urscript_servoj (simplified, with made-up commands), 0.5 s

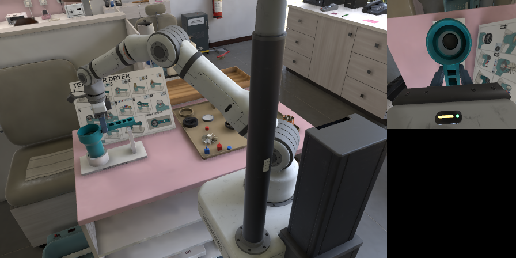R joints -39 47 70 1 63 -50, 573 426 161, -1 2 -100, 100 -2 -1, 35. Torso joints 562. Base. Camera -456 427 771, 78 -28 -56, -38 -92 -6
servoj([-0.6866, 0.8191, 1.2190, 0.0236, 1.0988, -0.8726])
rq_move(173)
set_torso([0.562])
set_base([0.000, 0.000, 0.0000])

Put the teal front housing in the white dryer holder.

servoj([-0.6868, 0.8509, 1.2360, 0.0242, 1.0496, -0.8740])
rq_move(198)
set_base([0.000, 0.000, -0.0001])
